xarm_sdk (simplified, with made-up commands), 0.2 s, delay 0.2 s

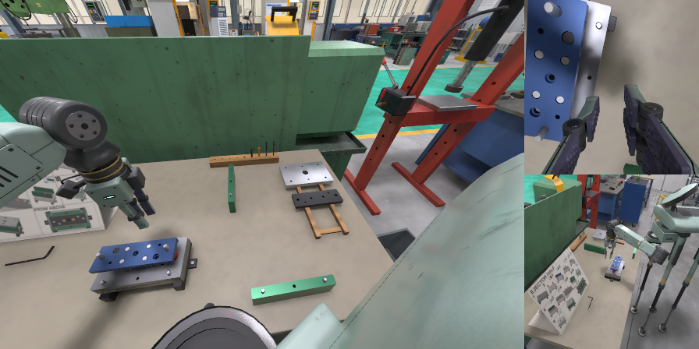R 595 52 139, 1 0 -100, 97 -24 1, 25. Base. Camera 225 -48 504, 61 -42 -67, -57 -82 0
arm.set_servo_cartesian([595.3, 52.1, 138.6, 179.7, -0.2, 76.2])
arm.set_gripper_position(178)
base.move(0.0, 0.0, 0.0)

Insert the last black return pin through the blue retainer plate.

arm.set_servo_cartesian([634.0, -41.4, 137.7, 179.5, -0.2, 73.1])
base.move(-0.2, 0.3, 0.0)
